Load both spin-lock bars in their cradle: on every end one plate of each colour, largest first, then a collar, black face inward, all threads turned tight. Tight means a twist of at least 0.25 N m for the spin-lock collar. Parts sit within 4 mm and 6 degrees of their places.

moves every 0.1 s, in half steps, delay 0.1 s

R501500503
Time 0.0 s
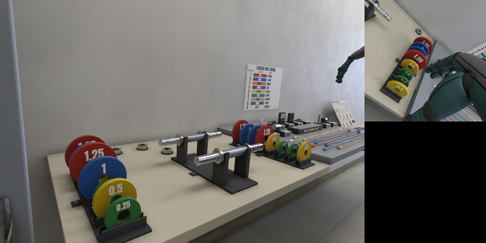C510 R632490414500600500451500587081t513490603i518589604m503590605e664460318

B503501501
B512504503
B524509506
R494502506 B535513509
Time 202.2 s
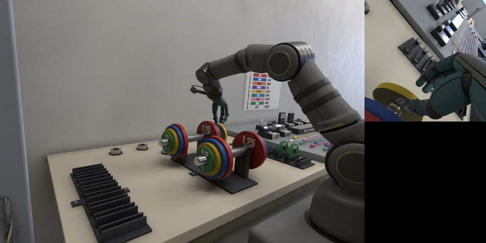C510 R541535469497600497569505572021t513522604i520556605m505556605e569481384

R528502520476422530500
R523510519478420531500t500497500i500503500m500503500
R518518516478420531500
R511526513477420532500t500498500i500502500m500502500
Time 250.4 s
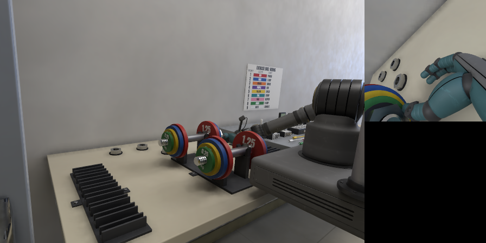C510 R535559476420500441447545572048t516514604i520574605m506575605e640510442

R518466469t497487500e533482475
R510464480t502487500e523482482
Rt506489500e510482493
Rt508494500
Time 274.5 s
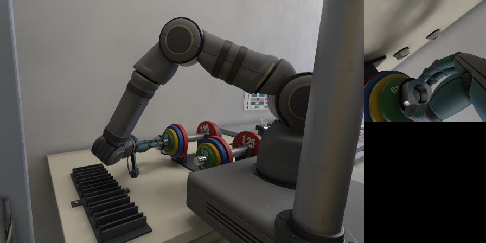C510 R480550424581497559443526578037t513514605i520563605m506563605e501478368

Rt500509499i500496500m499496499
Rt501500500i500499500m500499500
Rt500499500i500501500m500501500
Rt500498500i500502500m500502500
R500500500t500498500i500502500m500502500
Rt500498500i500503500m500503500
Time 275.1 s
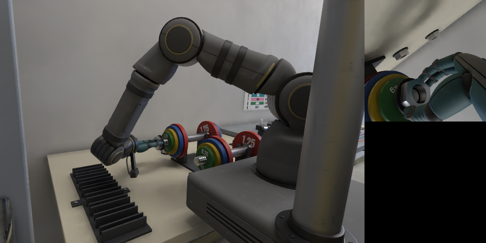C510 R480550424581497559443526578041t514511605i521565605m506566606e501478368

Rt499493500i500508500m500508500
Rt499493500i500508500m500509500
hold
hold
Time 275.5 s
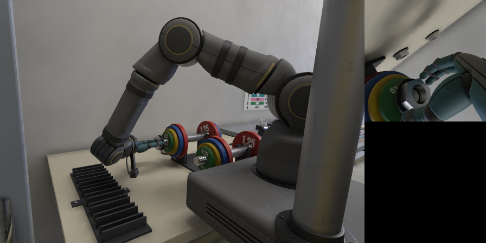C510 R480550424581497559443526578056t513505605i521573605m506574606e501478368

hold
hold
R499506504487500493500m499500500
R495520511467500481500
R493532517459500478500
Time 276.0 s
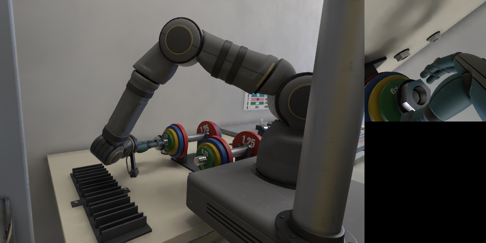C510 R479551424580498559445534576058t513504605i521574605m505575606e502477369

R492542519472500485500
R489540522
R483534530t500506500
R478520538t499508500
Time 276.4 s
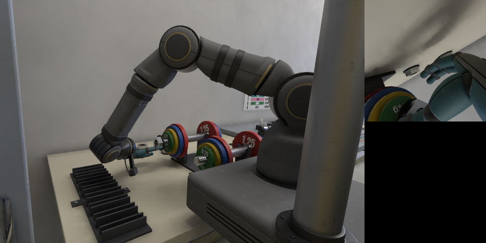C510 R478558427581500559448547571064t515498604i521574605m505575606e501481372

R474502543t497510500
R476482540t494509500
R482464532t491506500
R494456515t490501500e512476511
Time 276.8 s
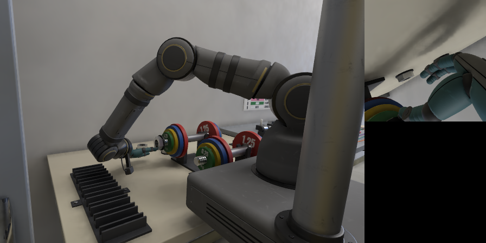C510 R473558434581500559448547571053t518509604i521574605m505575606e500486375

R506454499t492497500
R518458486t495495500
R526466474t497492500
R531484468t500490500
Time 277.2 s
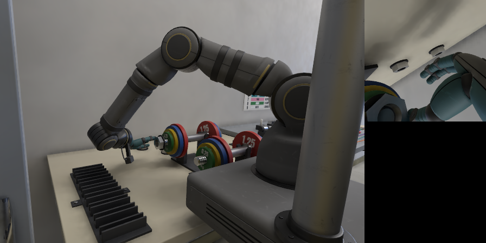C510 R474550433580500560448547571050t507512604i521574605m505575606e503478375

R531502463t503490500
R528520468t505491500
R521534478t508494501
R510544493t509497501
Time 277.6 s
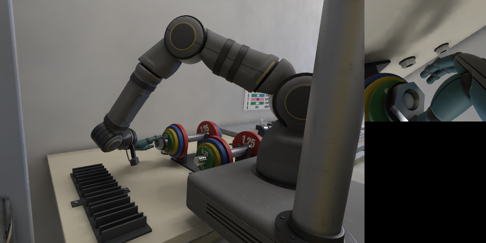C510 R479552427580500560448547571063t506499604i521574605m505575606e503476373

R499546509t509501501
R486540522t508505501
R478528534t505508501
R476512540t502510501
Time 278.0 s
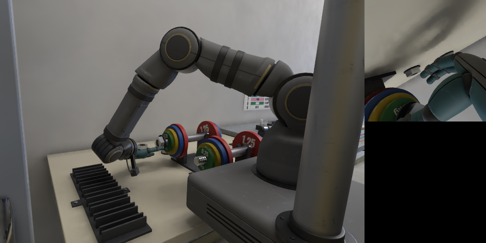C510 R478559429581500559448547571066t518496604i521574605m505575606e501483374

R475492541t498511501
R480476535t495510500
R487460525t494506500
R500454510t492501500
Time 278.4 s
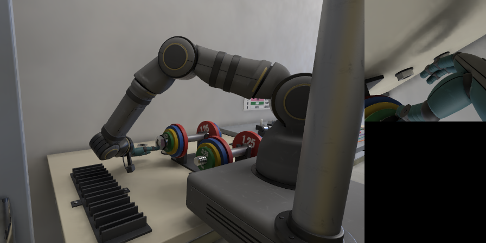C510 R474557435581500559448547571053t521509605i521574605m505575606e501485376

R512454494t490497500
R522464479t491494500
R531476468t493491500
R532492462t498488500
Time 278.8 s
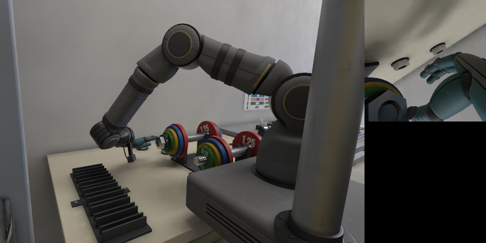C510 R475550434580500560447547571048t509513604i521574605m505575606e503479375

R531510463t501488500
R525528472t505490500
R517540483t507494500
R507546497t509498500
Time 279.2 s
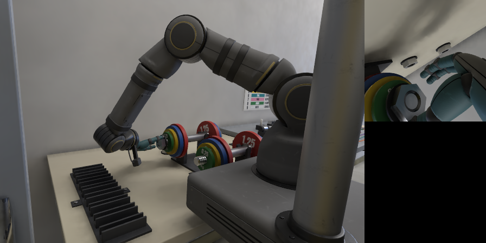C510 R480552428580500560448547571063t505499604i521574605m505575606e504475373

R495546514t509502500
R483536527t507505500
R475522538t504507500
R475504541t499508501
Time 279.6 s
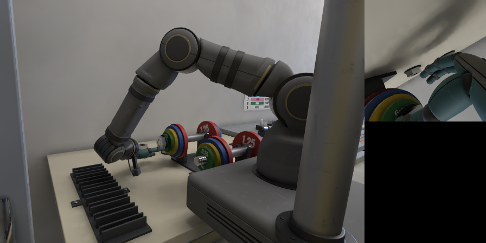C510 R478559431581500559448547571064t520498604i521574605m505575606e501483374

R476486540t496508501
R485470528t494506501
R493456517
R507454500t490499500e515462506
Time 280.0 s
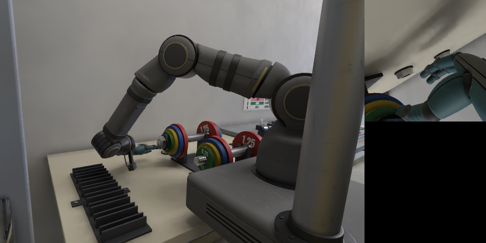C510 R475556436581500559448547571053t521509604i521574605m505575606e501484376

R518458486t489496500
R527468473t490492499
R531484463t495489499
R532504462t499489500
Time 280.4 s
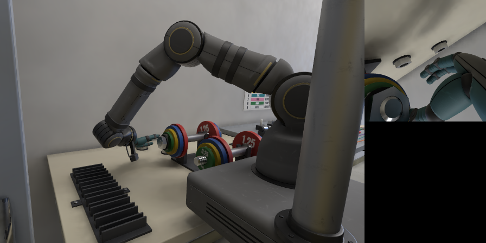C510 R477549434580500560447547571051t507511604i521574605m505575606e504477376

R529520467t503490500
R521534478t506493500
R511544491t508497501
R500546507t509500501
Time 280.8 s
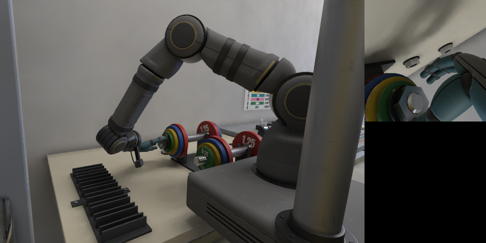C510 R482554428580500559448547571065t507497603i521574605m505575606e503476374

R488542523t508504501
R480528535t506507501
R475514541t502509501
R475494541t498509501
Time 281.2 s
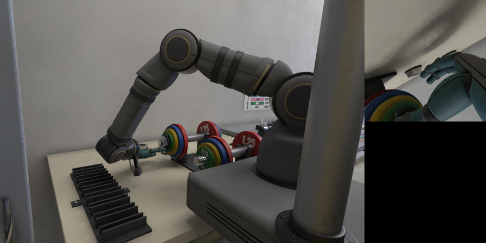C510 R479559433581500559448547571064t520498604i521574605m505575606e501483375

R479476536t495509500
R488462523t493506500
R500454510t491501500
R512456494t489498500
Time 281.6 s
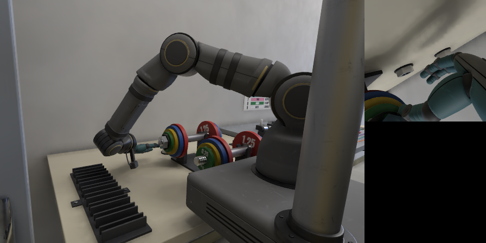C510 R476554437580500559448547571050t519512604i521574605m505575606e502481377

R522462479t490494500
R531476468t493491500
R534492463t497489500
R535502461t502489500
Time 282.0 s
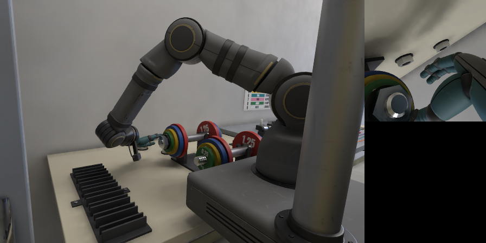C510 R479549434580500560447547571051t506510604i521574605m505575606e504476375

R535506461t505490500
R529506469t508493500
R517502483t506499500
Rt504503500
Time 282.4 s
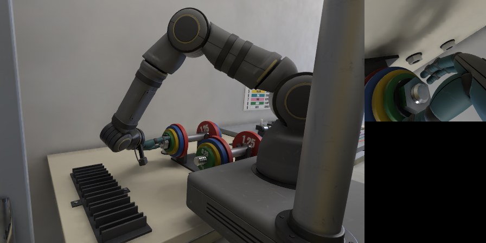C510 R485550427580500560447547571062t511500604i521574605m505575606e506471372

hold
Rt501503500
hold
R500500500484500488500t500504500i499499500m500499499
R500500500456502468500t500509500i499496500m500496499
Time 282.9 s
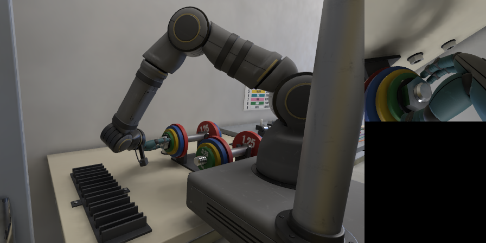C510 R485550427580500559448548571058t513503604i521574605m505575606e506471373

R500500500432502451500t500504501i500499500m500499500
R502498501420500443500t500500501m500499500
R502498501417500440500t500497500i500501500e512518555
R502498501416500439500
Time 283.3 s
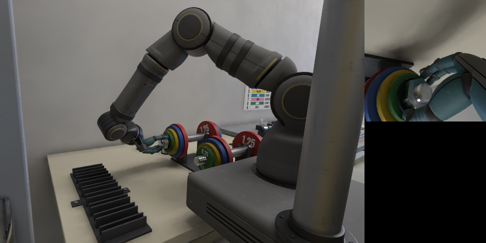C510 R485550427581500559468584544053t513507605i520572605m505573605e508471380

R502500501416500439500t500501500i500499500m500499500
R503498500416500439500t500510500i500494500m500495500
R506498499432500451500t500505500i500495500
R504498501459500471500t500504500i500495500m500495500
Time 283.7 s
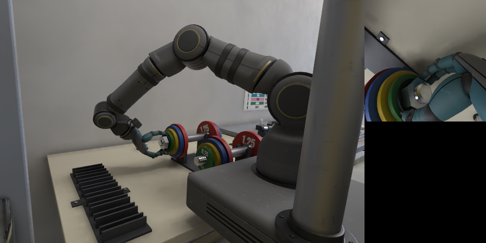C510 R485550426581500559500600500051t513508605i520571605m505572605e508479387

R503500500t500503500i500495500m500495500
Ri500495500m500495500
Rt500504500i500495500m500495500
Rt500500499i500499500m501500500
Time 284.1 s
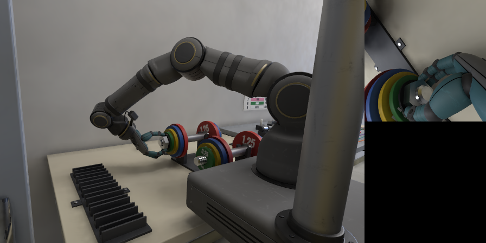C510 R485550426581500559513597482040t513513605i520565605m505565605e507484389

Rt501515497i499492499m500493498
Rt502530491i498485497m500486496
R502498501t504539485i498480494m499481493
Ri498480494
R502500501515500511500t504539485i498478494m499480493
R502500501541500529500
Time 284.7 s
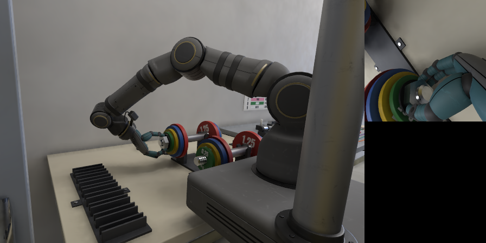C510 R485550426581500559513598483035t513516604i520563605m505564605e507483389

R502500501563500546500
R500500503573500555500
R500500503575500557500e508452461
R500500503577500558500
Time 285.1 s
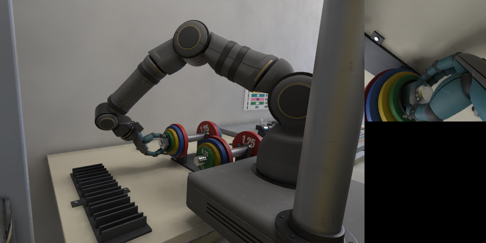C510 R485550426581499559481595526035t511516604i520563605m505564605e508473382

R500500503577500558500
R501500506577498558500t508539484i498480494
R498498506562498547500
R499496504538500530500t514538484m498478492
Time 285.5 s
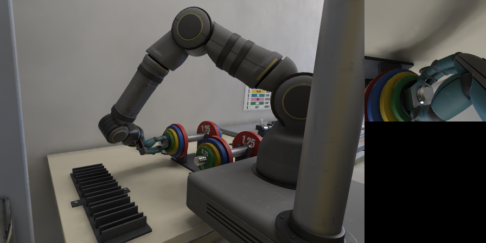C510 R486551426581500559456567560034t506516604i521562605m507565605e507470376

hold
hold
Rt515539483
hold
Rt509521495i497490498m498488497
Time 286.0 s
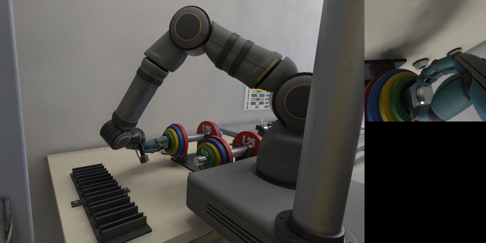C510 R485551426581501559451557566034t506516604i522561605m508565605e506471373

Rt499500500i500499500m500499500
Rt499499500i500501500m500501500
Rt499499500i500502500m500501500
Rt500499500i500502500m500501500
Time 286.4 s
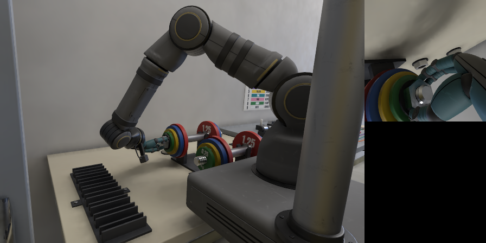C510 R485551427581501559451556566039t506514604i522563605m508567606e506471373

Rt501498500i500502500m500501500
Rt503491500i499508500m499507500
Rt505491500i499510500m498511499
Rt505493500i498507500m497510499
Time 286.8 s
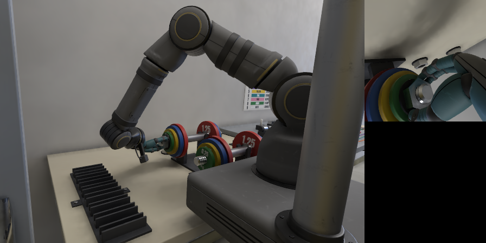C510 R485550427581500559451556567044t507511604i522566605m508570606e506471373

Rt504498500m498503499
Rm499497500
Rm500494500
hold
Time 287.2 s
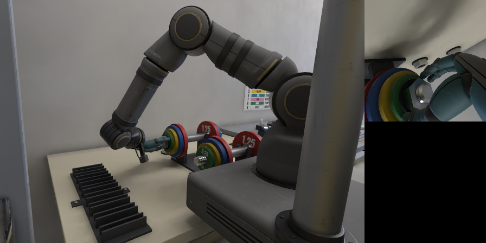C510 R485550427581500559451556567057t512505604i520573605m506576605e506471373

hold
hold
R481498486
R461490472
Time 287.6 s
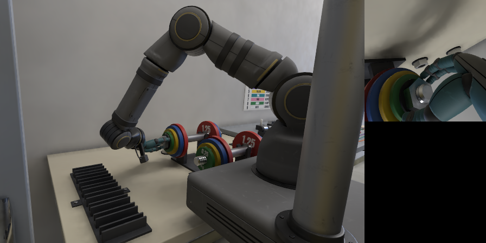C510 R485550426581500559451556567055t512505604i520573605m506573605e506471373

R455458467
R463422473
R479386485
R492370494
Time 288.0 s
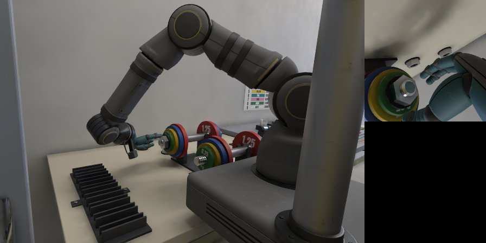C510 R478541421581501559451556567055t512505604i520573605m506573605e508467370

R500380500501500498500
R500404503
R500442503
hold
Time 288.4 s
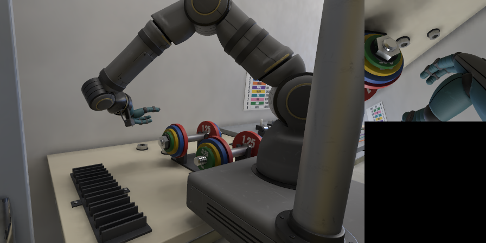C510 R477523421580500559451556567055t512505604i520573605m506573605e514459368

R502494501
hold
hold
B500496500
B500484500
